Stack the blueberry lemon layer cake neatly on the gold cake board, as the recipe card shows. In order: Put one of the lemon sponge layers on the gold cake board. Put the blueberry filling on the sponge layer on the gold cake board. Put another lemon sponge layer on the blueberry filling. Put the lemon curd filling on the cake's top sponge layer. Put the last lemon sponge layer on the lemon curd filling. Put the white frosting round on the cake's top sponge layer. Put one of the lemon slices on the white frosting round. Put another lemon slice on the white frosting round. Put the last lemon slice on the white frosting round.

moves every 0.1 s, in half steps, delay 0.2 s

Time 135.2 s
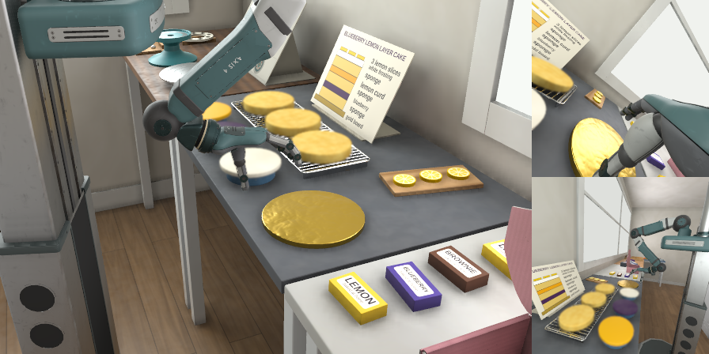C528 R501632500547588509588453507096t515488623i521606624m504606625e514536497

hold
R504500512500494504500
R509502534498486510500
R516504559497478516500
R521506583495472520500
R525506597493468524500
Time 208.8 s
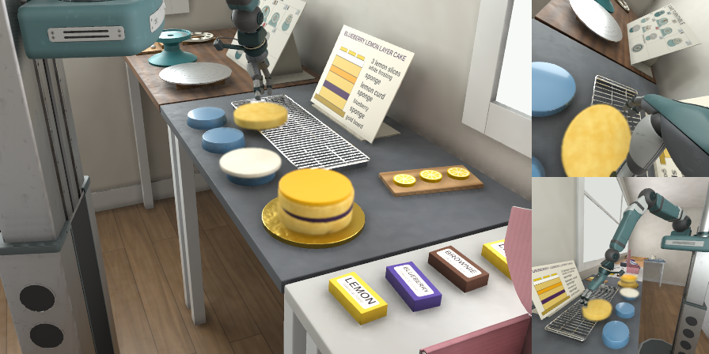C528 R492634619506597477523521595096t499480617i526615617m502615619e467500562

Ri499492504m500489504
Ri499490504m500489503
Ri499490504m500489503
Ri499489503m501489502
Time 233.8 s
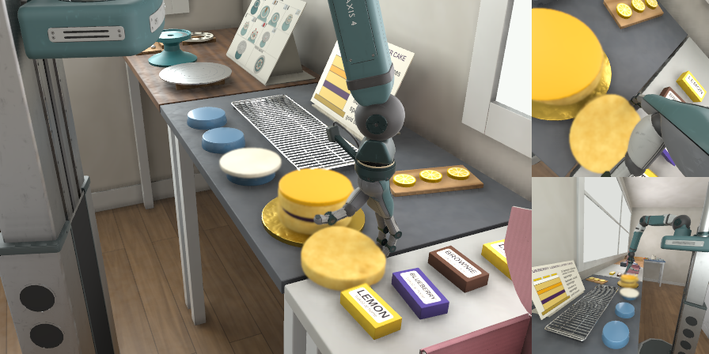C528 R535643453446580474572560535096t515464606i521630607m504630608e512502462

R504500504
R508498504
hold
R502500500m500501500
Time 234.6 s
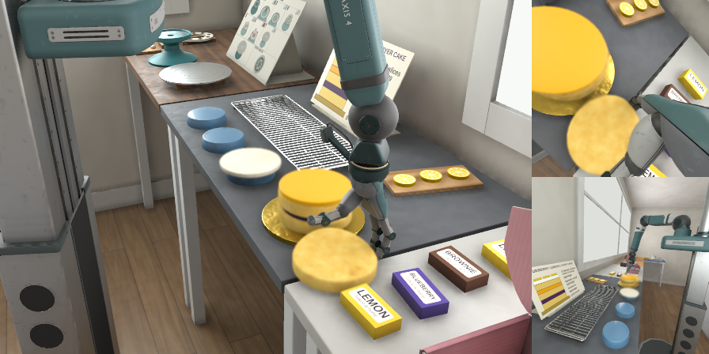C528 R533643452446580474572560535096t515464606i521629607m504631608e511502462

R502500512500504500500
R499502518500506500500
R488502510i500499500
R472500497500502500500
R459498485
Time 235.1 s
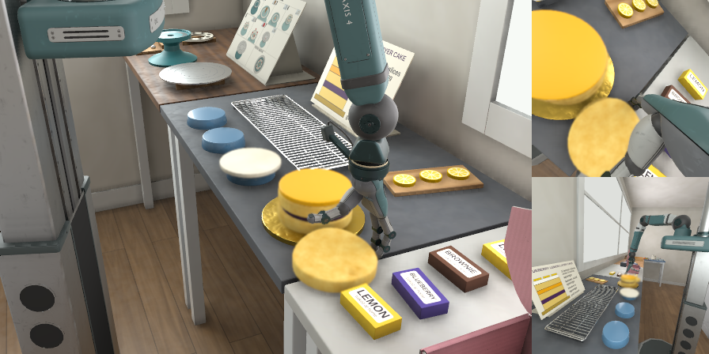C528 R533643454445580475573560533096t515464606i521630607m504631608e512502463

R449500478
R445500476m500499500
R447500478500500500500
R455500480
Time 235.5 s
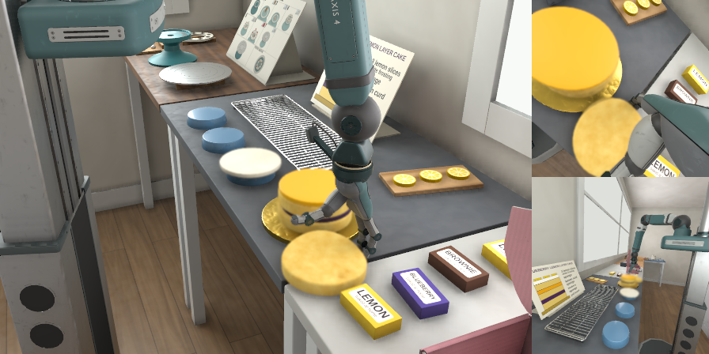C528 R525643452445580476573560532096t515464606i521630607m504631608e510499460

R467498485
R486496494
R506490502
R512484504
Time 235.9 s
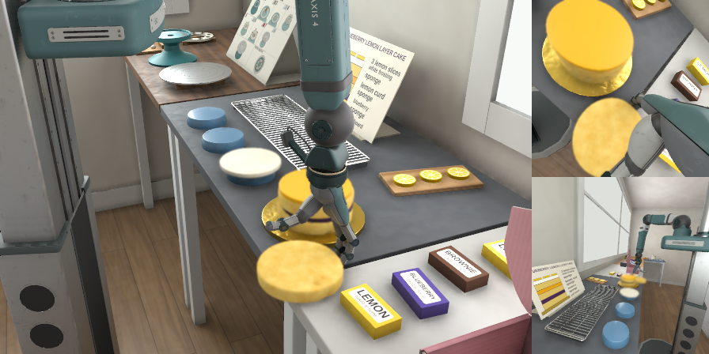C528 R515643448445580476573560532096t515464606i521630607m504631608e508497454

R508478504
R502466502
R502454500
R500456500
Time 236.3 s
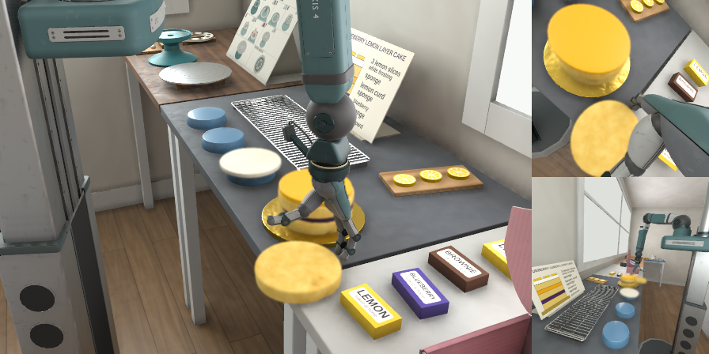C528 R516640448445580476573560532096t515464606i521630607m504630608e507495455

R500466500
R500482500
hold
hold
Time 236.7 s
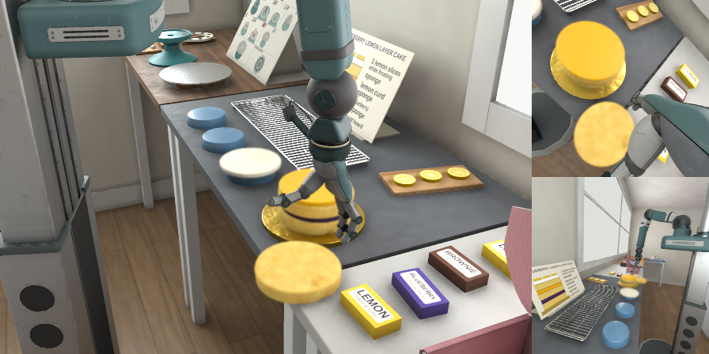C528 R516631448445580476573560532096t515464606i521630607m504630608e505487456

Rt493503504i502495505m500496506
Rt491512510
Rt490512509i501489507m500489506
Rt490512506i501485507m499486505
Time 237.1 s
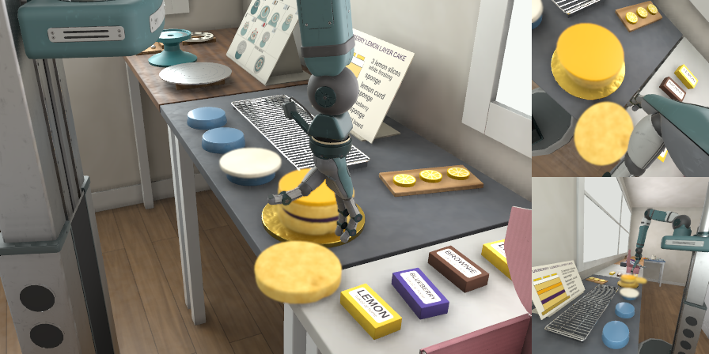C528 R516630448445580476573560532096t514464607i521628608m504630610e505486456

Rt490508503i504492506m498492506
Ri503494504m498494505
Ri502493504m499493505
Ri500490505m500490505
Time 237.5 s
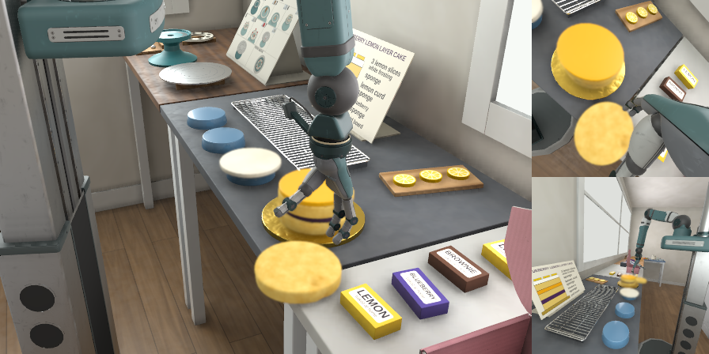C528 R516630448445580476573560532096t499480617i525615618m503617619e505486456

Ri499490504m500490504
Ri499489504m500489504
Ri499488503m500488503
Ri499488503m501488503
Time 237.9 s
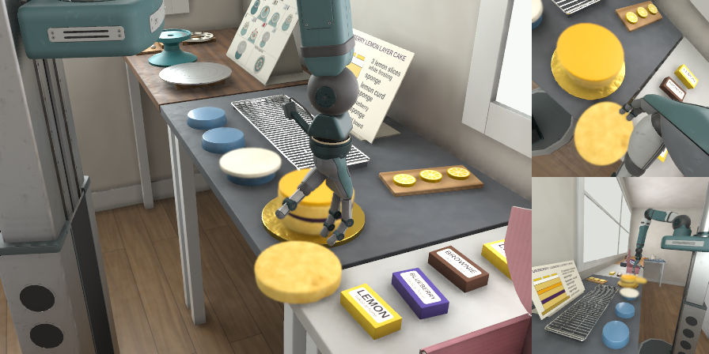C528 R516630448445580476573560532096t497481617i526605623m502607624e505486456

R498500500500504500500i499488502m501488502
R494498496500516500500i499488502m501488501
R492498492500532500500i499488501m500487500
R486500488500548500500i499488500m500488500
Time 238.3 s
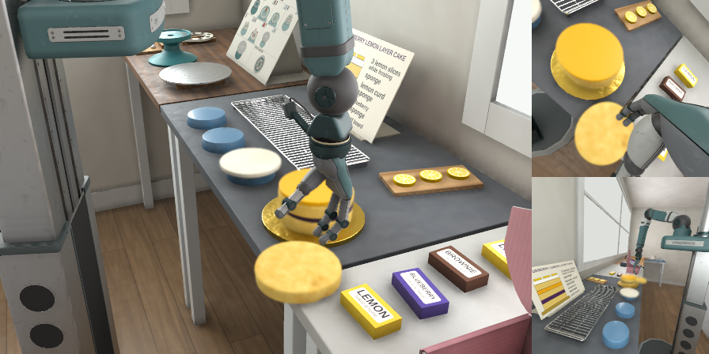C528 R516630448444580477574560530093t497481617i524588627m503590628e505486456

R483500485500558500500i499488500m500488500
R481500483500566500500i499489500m501489500
R479500481500570500500i499489499m501488499
R477500481500572500500i499488498m501488498
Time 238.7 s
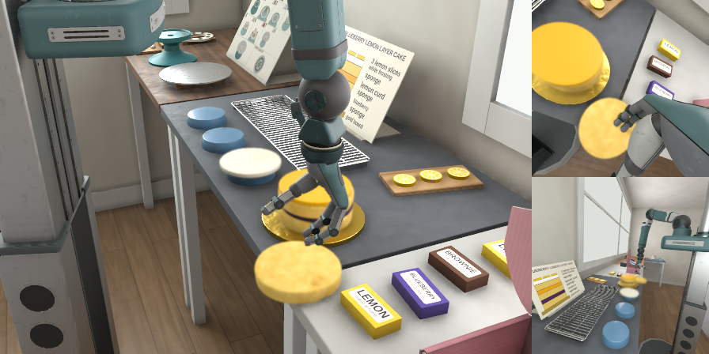C528 R513630446440580499580560501077t497481617i523573628m503574628e503486452

R477500483500572500500i499489498m500488497
R475500485500572500500
R475500483500570500500
R475502485500572500500m500499500
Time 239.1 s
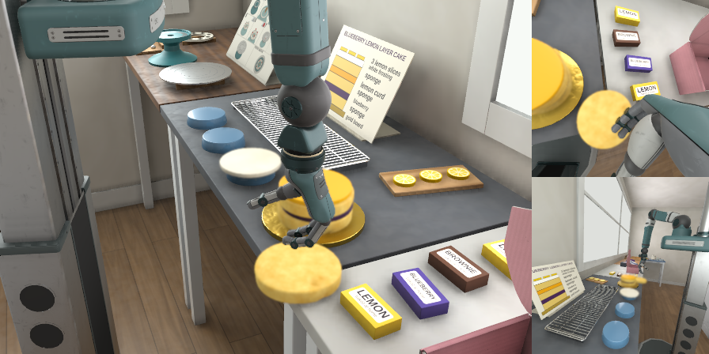C528 R508630444448580531569560460063t497481617i521558626m504559626e499485446

R477504485500572500500
R476508489500572500500
R476512489500572500500
R476516491500572500500
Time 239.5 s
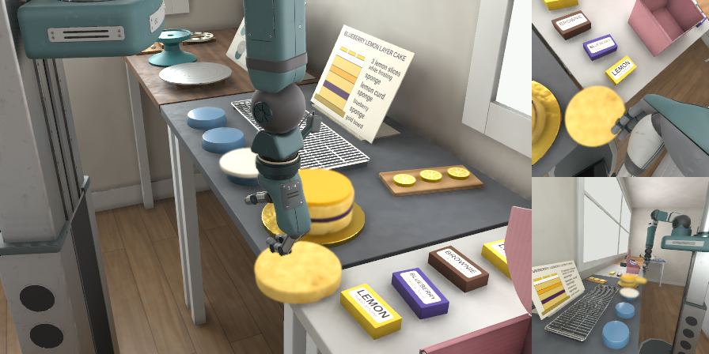C528 R504631441468580551542560433061t497481617i521556625m504557625e495484440

R478518491500572500500
R478518493500572500500
R480518495500572500500
R480520495500572500500
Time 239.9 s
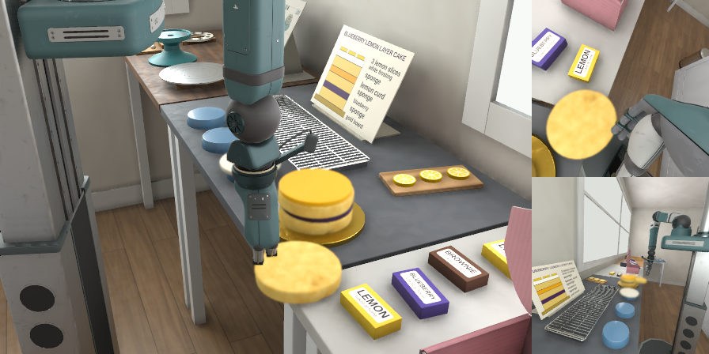C528 R500635439503580560496560420061t497481617i521556625m504557625e492487435

R480522497500572500500
R480524497500572500500
R482524497500570500500
R484522499500566500500
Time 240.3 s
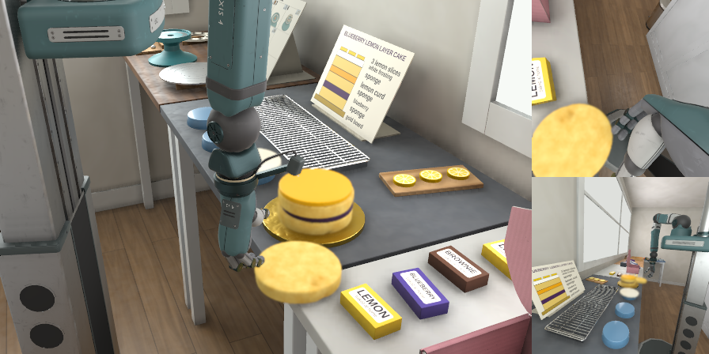C528 R497639438533580550455560434061t497481617i521556625m504557625e491491432

R486520500500560500500
R490514500500544500500
R492510500500528500500
R496506500500516500500
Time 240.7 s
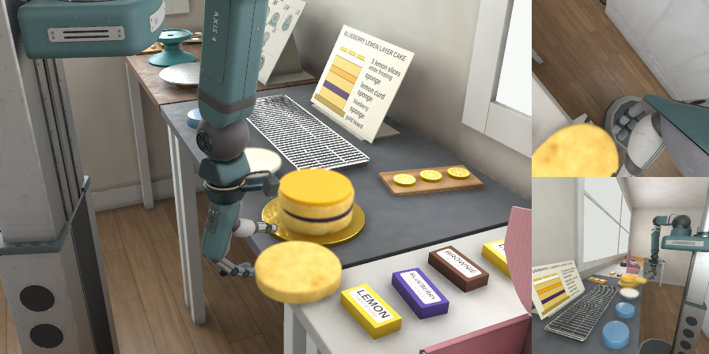C528 R494644437552580530430560461061t497481617i521556625m504557625e492496430

hold
hold
R502514502
R504530502
